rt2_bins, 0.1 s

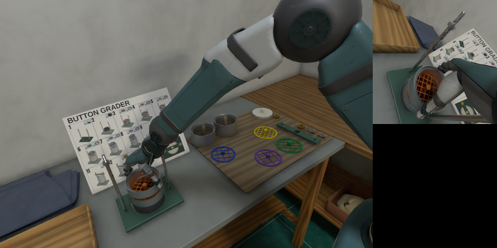R 642 163 110, 0 0 -100, 97 25 0, 96, tips 15 -16 122, 21 108 122, 4 107 125. Base. Camera 177 376 586, 63 -58 -51, -72 -68 -11

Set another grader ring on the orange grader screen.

0 128 128 126 128 128 128 10 128 128 128 128 128 128 128 128 128 128 128 128
